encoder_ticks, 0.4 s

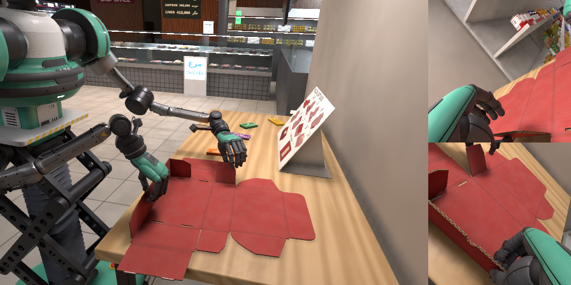R joints 8 17 -33 120 5 -91 28, 377 -68 54, -20 -3 -98, 97 16 -20, 0, tips 17 38 123, 22 52 124, 4 50 124, -12 48 121, -27 50 109. L joints 28 25 -18 66 101 -55 -83, 578 148 59, 30 -49 -82, -41 71 -57, 33, tips 16 -24 123, 21 -71 125, 4 -73 124, -13 -71 122, -27 -73 109. Torso joints 302. Base. Camera 649 -659 487, -15 91 -39, 98 18 4
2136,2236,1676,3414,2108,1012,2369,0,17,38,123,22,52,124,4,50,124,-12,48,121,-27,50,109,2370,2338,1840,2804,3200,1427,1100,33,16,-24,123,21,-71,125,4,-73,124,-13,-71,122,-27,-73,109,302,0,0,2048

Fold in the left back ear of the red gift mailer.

2133,2236,1674,3404,2108,1017,2368,0,18,65,110,20,40,119,4,44,121,-11,45,120,-27,49,109,2480,2301,1734,2766,3106,1382,1187,40,15,-16,125,21,-72,125,4,-72,125,-13,-73,122,-27,-75,109,302,0,0,2048
